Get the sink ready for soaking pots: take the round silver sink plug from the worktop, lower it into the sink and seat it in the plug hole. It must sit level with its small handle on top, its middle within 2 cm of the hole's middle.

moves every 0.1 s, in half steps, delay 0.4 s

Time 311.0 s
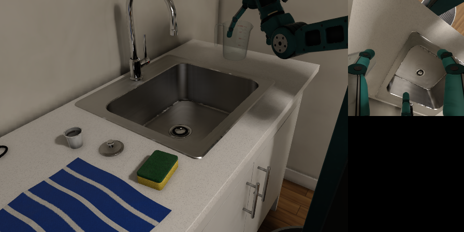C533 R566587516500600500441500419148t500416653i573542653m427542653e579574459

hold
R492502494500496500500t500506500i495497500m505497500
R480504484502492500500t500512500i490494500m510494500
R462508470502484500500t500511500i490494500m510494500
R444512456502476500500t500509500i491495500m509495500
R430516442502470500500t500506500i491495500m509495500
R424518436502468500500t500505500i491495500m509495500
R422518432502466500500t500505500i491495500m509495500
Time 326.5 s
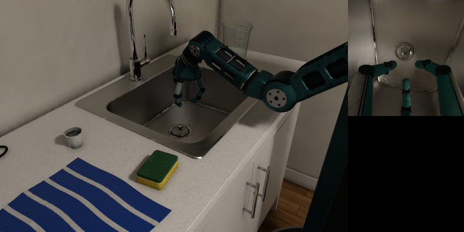C533 R504634486492599507549510413048t500468652i528516652m472516652e567597428

hold
hold
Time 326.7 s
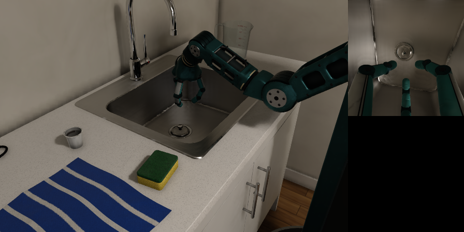C533 R504634486492599507549510413048t500468652i528516652m472516652e567597428

done
